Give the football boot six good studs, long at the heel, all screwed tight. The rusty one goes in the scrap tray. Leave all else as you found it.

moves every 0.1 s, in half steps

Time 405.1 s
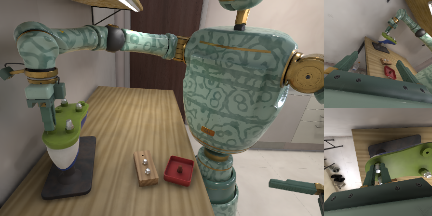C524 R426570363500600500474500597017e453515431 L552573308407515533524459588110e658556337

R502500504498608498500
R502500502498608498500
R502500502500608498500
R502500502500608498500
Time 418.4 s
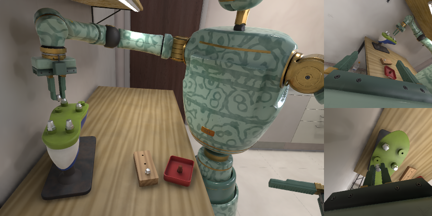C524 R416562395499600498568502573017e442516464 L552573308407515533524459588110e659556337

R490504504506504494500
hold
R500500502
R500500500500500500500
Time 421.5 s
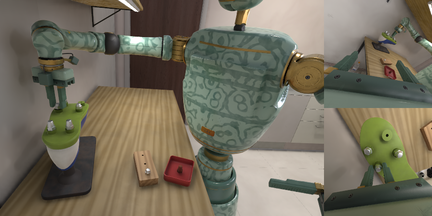C524 R415570395500600501599500486026e442523461 L552573308407515533524459588110e659556337

R500498500500438500500
R502498500500420500500
R502498500500414500500
R500498500500414500500
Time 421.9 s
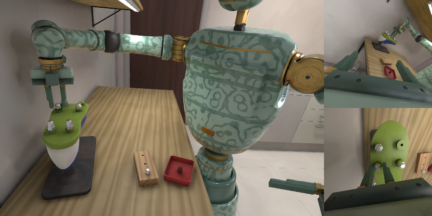C524 R416570395500600500593500536026e442521461 L552573308407515533524459588110e659556337

R500498502500426500500
R500498502500446500494
R500498500500488500500
R502500500500530500494
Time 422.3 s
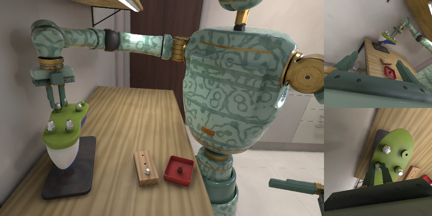C524 R415570395500600500577500564017e442520461 L552573308407515533524459588110e659556337

R502500500500562500500
R502500502500580500494
R500500502500588500500
R500500502500588500500
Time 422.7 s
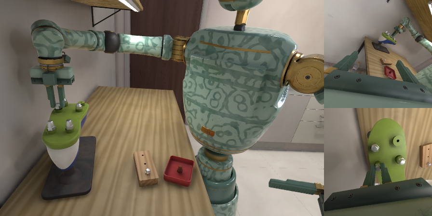C524 R415570395500600500599500511017e442521461 L552573308407515533524459588110e659556337

R500500502500574500500
R500500502498554500510
R500500502498512500509
R500500500500470500500
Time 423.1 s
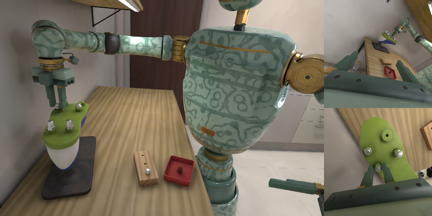C524 R415570395500600500599500486026e442523461 L552573308407515533524459588110e658556337

R502498500502436500500
R502498500500418500500
R500498500500412500500
R500500500500414500500
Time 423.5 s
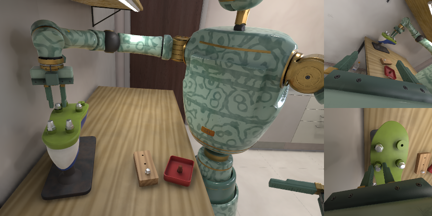C524 R415570395500600500590500544026e442521461 L552573308407515533524459588110e658556337

R502500500500426500500
R500498500500446500494
R500498502500488500500
R500500502500530500500
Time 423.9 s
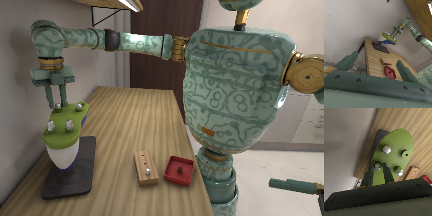C524 R415570395500600500576500565026e442520461 L552573308407515533524459588110e659556337

R500500502500562500500
R502500500500580500494
R502500500500588500500
R502500502500588500500
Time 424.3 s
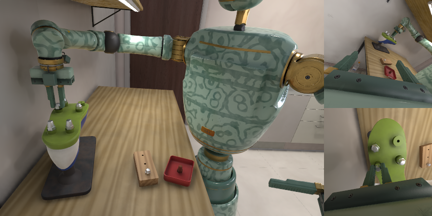C524 R415570395500600500599500512017e442521461 L552573308407515533524459588110e658556337

R500500502500576500494
R500500502500556500509
R500500500500512500500
R500498500500470500500
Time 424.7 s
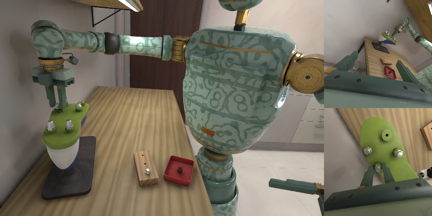C524 R415570395500600501599500486026e442523461 L552573308407515533524459588110e659556337

R500498500500436500500
R502498502500418500500
R502498502500412500500
R500498500500414500500
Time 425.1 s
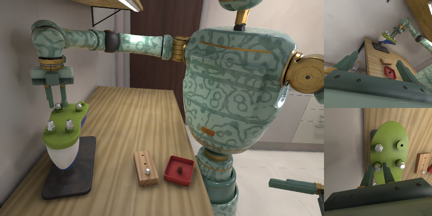C524 R416570395500600500590500544026e442521461 L552573308407515533524459588110e658556337

R500500500500426500500
R500498500500446500494
R500498502500486500500
R500500502500530500494
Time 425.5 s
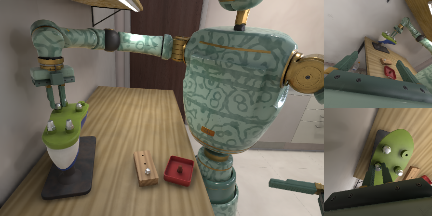C524 R415570395500600500576500565017e442519461 L552573308407515533524459588110e659556337

R502500500500564500500
R502500500500582500494
R502500500498588500500
R502500500498588500500
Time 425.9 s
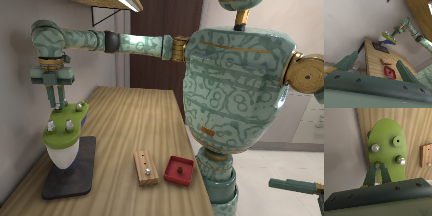C524 R415570395500600500599500512017e442521461 L552573308407515533524459588110e658556337

R500500502500574500500
R500500502500554500510
R500500500500512500509
R500500500500470500500
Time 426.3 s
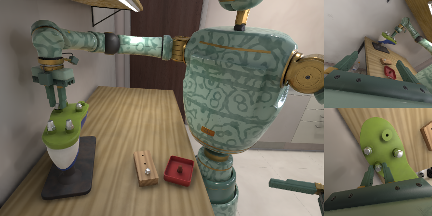C524 R415570395500600500599500483026e442523461 L552573308407515533524459588110e659556337

R500500500500438500500
R502498502500420500500
R502498502500412500500
R500498500500412500500
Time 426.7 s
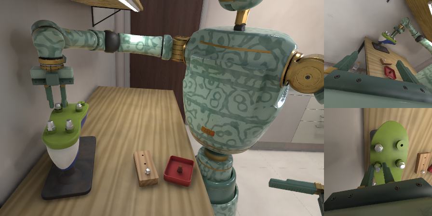C524 R416570395500600500590500544026e442521461 L552573308407515533524459588110e659556337

R500500500500424500500
R500498500500446500494
R500498502500488500500
R500500502500530500494
